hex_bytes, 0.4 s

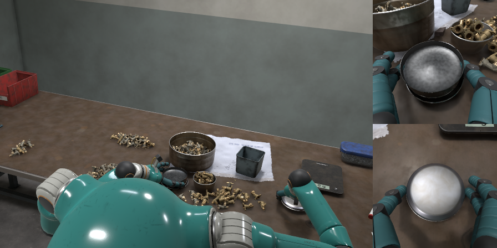R 459 874 1132, 23 79 57, 95 -7 -30, 103, tips 0 -57 145, 12 64 147, -12 61 149. L -5 863 1239, 74 43 52, 54 9 -84, 102, tips 0 52 149, 12 -75 147, -12 -59 149. Camera 896, 2 45 89, 100 -5 0

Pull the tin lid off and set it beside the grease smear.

8008008008008008000E48007578008008708008008867F48008008008008008002628008307FF8008008008007CB7F4
